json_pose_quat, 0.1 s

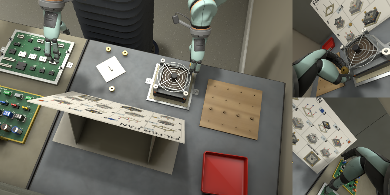R 461 16 245, 0 0 -100, 100 0 0, 81, tips 13 -10 103, 18 89 104, 3 90 105. L 338 406 98, -1 0 -100, -96 -29 1, 23, tips 14 -20 105, 20 -56 105, 6 -56 105. Base. Camera 843 374 933, -38 -10 -92, -25 97 0
{"right": {"position": [0.461, 0.016, 0.245], "rotation": [0.000, 0.708, 0.706, -0.001], "gripper": 0.081, "thumb": [0.013, -0.010, 0.103], "index": [0.018, 0.089, 0.104], "middle": [0.003, 0.090, 0.105]}, "left": {"position": [0.338, 0.406, 0.098], "rotation": [0.004, 0.803, -0.596, -0.004], "gripper": 0.023, "thumb": [0.014, -0.020, 0.105], "index": [0.020, -0.056, 0.105], "middle": [0.006, -0.056, 0.105]}, "base": [0.000, 0.000, 0.000]}

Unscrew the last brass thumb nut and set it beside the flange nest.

{"right": {"position": [0.462, 0.015, 0.245]}, "left": {"position": [0.338, 0.404, 0.098], "rotation": [0.007, 0.642, -0.767, 0.000], "thumb": [0.013, -0.021, 0.105]}}
